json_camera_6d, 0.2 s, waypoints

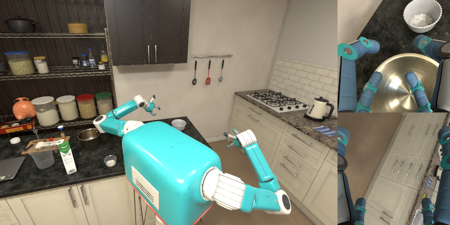R 411 169 1009, 25 22 94, 90 -42 -13, 126, tips 0 -73 123, 72 0 123, 0 72 123, -72 0 123. L -115 -20 1423, 43 28 86, 90 -23 -38, 61, tips 0 42 124, 33 0 124, 0 -33 124, -33 0 124. Base. Camera 886, 1 -90 -44
{"right": {"position": [0.411, 0.169, 1.009], "rotation": [-0.371, -0.879, 0.301, 0.896, -0.424, -0.134], "gripper": 0.126, "thumb": [0.000, -0.073, 0.123], "index": [0.072, 0.000, 0.123], "middle": [0.000, 0.072, 0.123], "ring": [-0.072, 0.000, 0.123]}, "left": {"position": [-0.115, -0.020, 1.423], "rotation": [-0.090, -0.934, 0.347, 0.897, -0.227, -0.380], "gripper": 0.061, "thumb": [0.000, 0.042, 0.124], "index": [0.033, 0.000, 0.124], "middle": [0.000, -0.033, 0.124], "ring": [-0.033, 0.000, 0.124]}, "base": [0.000, 0.000, 0.000]}

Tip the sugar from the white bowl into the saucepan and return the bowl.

{"right": {"position": [0.412, 0.169, 1.009], "rotation": [-0.370, -0.879, 0.302, 0.896, -0.423, -0.133], "gripper": 0.126, "thumb": [0.000, -0.073, 0.123], "index": [0.072, 0.000, 0.123], "middle": [0.000, 0.072, 0.123], "ring": [-0.072, 0.000, 0.123]}, "left": {"position": [-0.080, -0.016, 1.455], "rotation": [-0.157, -0.879, 0.451, 0.865, -0.343, -0.367], "gripper": 0.046, "thumb": [0.000, 0.030, 0.124], "index": [0.028, 0.000, 0.124], "middle": [0.000, -0.028, 0.124], "ring": [-0.028, 0.000, 0.124]}, "base": [0.000, 0.000, 0.000]}
